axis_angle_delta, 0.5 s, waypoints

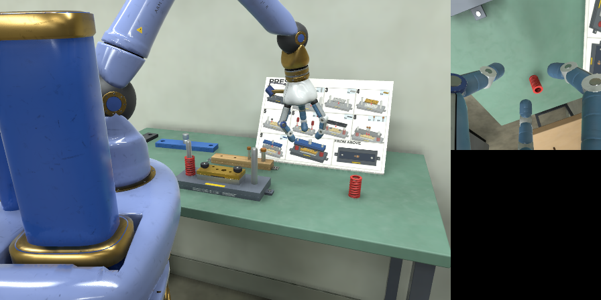R 290 -439 175, 9 -18 -98, 36 -91 20, 60, tips 0 -38 147, 33 19 147, -33 19 147. Base. Camera -652 -258 469, 94 3 -34, 3 -100 -3

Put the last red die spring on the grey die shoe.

position: -2.7 -12.3 -3.0; rotation: 0.42 0.36 0.83 18.7; thumb: 0.0 0.0 0.0; index: 0.0 0.0 0.0; middle: 0.0 0.0 0.0
base: 0.0 0.0 0.0
